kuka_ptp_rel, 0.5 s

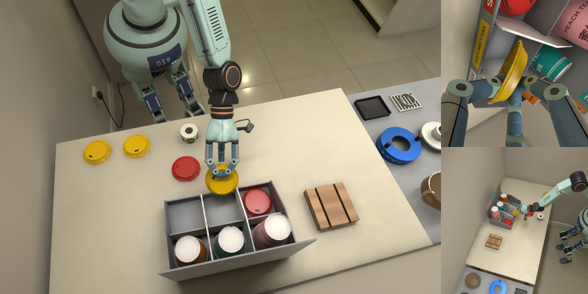R joints 3 36 103 71 -24 -47, 634 -134 136, 60 -42 -68, 57 -38 73, 3, tips 0 -15 145, 6 3 146, -6 4 146. Torso joints 280. Base. Camera 876 -314 823, -39 28 -88, 58 82 0

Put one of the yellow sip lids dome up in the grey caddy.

PTP_REL {A1 1.93, A2 1.03, A3 -2.52, A4 -0.08, A5 2.55, A6 -1.30}
GRIP(0.5)
